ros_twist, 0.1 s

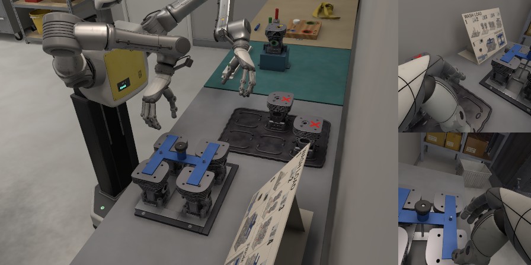R 520 -239 222, 25 -4 -97, -19 -98 -1, 59, tips 13 13 134, 25 89 135, 7 89 135, -11 89 132. L 591 81 204, -20 -54 -82, -94 35 -1, 104, tips 9 10 133, 24 -110 136, 6 -112 136, -11 -112 132. Base. Camera 1187 -965 885, -48 65 -59, 83 55 -6

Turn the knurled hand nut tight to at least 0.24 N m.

right_twist: {linear: {x: -0.204, y: 0.129, z: -0.024}, angular: {x: -0.09, y: -0.55, z: 0.16}}
right_gripper: {position: 0.060}
right_thumb: {thumb_x: 0.000, thumb_y: 0.000, thumb_z: 0.000}
right_index: {index_x: 0.000, index_y: 0.000, index_z: 0.000}
right_middle: {middle_x: 0.000, middle_y: 0.000, middle_z: 0.000}
right_ring: {ring_x: 0.000, ring_y: 0.000, ring_z: 0.000}
left_twist: {linear: {x: 0.000, y: 0.000, z: 0.000}, angular: {x: 0.00, y: 0.00, z: 0.00}}
left_gripper: {position: 0.104}
left_thumb: {thumb_x: 0.000, thumb_y: 0.000, thumb_z: 0.000}
left_index: {index_x: 0.000, index_y: 0.000, index_z: 0.000}
left_middle: {middle_x: 0.000, middle_y: 0.000, middle_z: 0.000}
left_ring: {ring_x: 0.000, ring_y: 0.000, ring_z: 0.000}
cmd_vel: {linear: {x: 0.000, y: 0.000}, angular: {z: 0.00}}
